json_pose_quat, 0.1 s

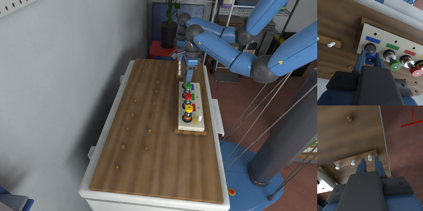R 495 -376 80, 0 0 -100, -11 -99 0, 27. L 456 -113 114, 0 0 -100, -15 99 0, 29. Base. Camera 541 685 654, 5 -72 -69, -100 -10 2
{"right": {"position": [0.495, -0.376, 0.080], "rotation": [0.001, 0.998, -0.057, 0.000], "gripper": 0.027}, "left": {"position": [0.456, -0.113, 0.114], "rotation": [0.001, 0.075, -0.997, -0.002], "gripper": 0.029}, "base": [0.000, 0.000, 0.000]}

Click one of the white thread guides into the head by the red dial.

{"right": {"position": [0.495, -0.375, 0.080]}, "left": {"position": [0.457, -0.112, 0.114], "rotation": [0.001, -0.145, -0.989, -0.002], "gripper": 0.019}}
